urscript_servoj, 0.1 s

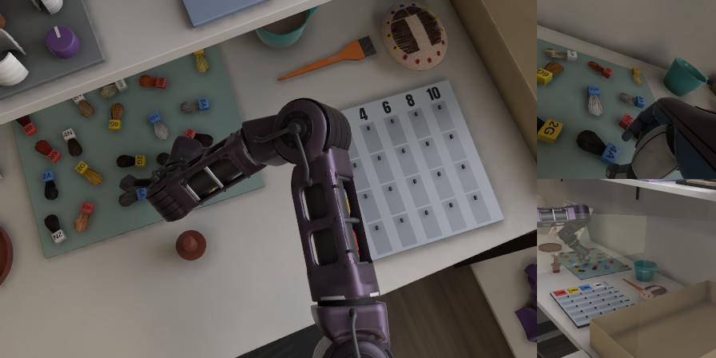R joints 95 27 -125 108 50 -78 145, 516 -113 44, 12 12 -99, 68 -73 0, 18, tips 13 18 104, 13 60 105, 5 36 62, -9 33 55, -18 33 50. Torso joints 599. Base. Camera 177 -104 1130, 20 -12 -97, -52 -85 0
servoj([1.6663, 0.4710, -2.1867, 1.8805, 0.8658, -1.3641, 2.5326])
rq_move(199)
set_thumb([0.013, 0.018, 0.104])
set_index([0.013, 0.060, 0.105])
set_middle([0.005, 0.036, 0.062])
set_ring([-0.009, 0.033, 0.055])
set_little([-0.018, 0.033, 0.050])
set_torso([0.599])
set_base([0.000, 0.000, 0.0000])

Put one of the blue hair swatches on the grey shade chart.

servoj([1.6296, 0.4542, -2.1922, 1.8483, 0.8350, -1.3570, 2.5459])
rq_move(198)
set_thumb([0.012, 0.019, 0.104])
set_index([0.013, 0.059, 0.105])
set_base([0.000, 0.000, -0.0001])
